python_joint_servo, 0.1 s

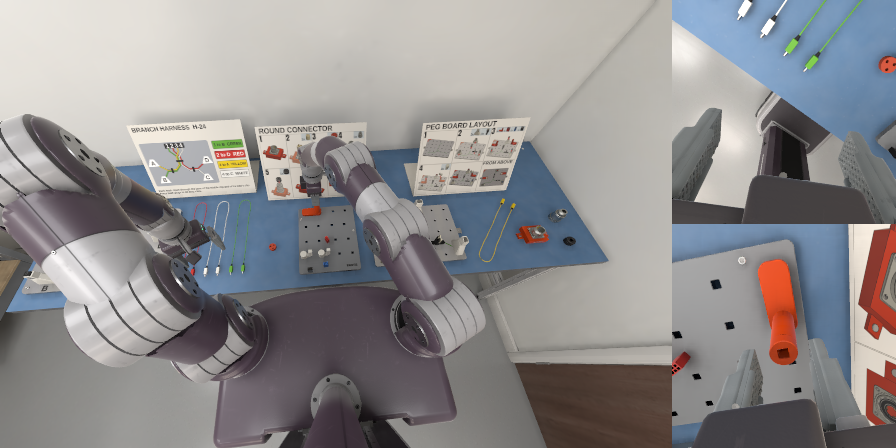R joints -23 73 3 57 0 47 -66, 555 22 105, 0 0 -100, 100 -1 0, 39. L joints 32 8 34 116 0 22 -6, 306 345 226, 0 0 -100, 45 -89 0, 94. Torso joints 875. Base. Camera 8 -4 871, 49 -5 -87, -9 -100 0
right.servo_j([-0.403, 1.273, 0.053, 0.991, -0.004, 0.823, -1.160])
right.gripper.move(0.039)
left.servo_j([0.566, 0.139, 0.595, 2.018, 0.001, 0.387, -0.103])
left.gripper.move(0.094)
torso.move(0.875)
base.move(0.000, 0.000, 0.000)

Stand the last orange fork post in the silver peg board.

right.servo_j([-0.402, 1.323, 0.061, 0.962, 0.000, 0.786, -1.164])
left.servo_j([0.566, 0.140, 0.595, 2.018, 0.000, 0.388, -0.102])
